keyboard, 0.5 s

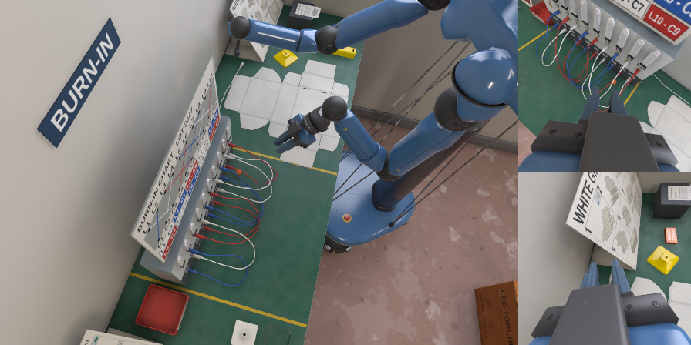R -56 1072 1163, -3 71 71, 100 0 5, 27. L 90 1012 576, -68 71 -18, -25 0 97, 22. Base. Camera 2066, 2 90 43, 100 -2 0

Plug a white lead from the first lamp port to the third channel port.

R> f50 L> f50
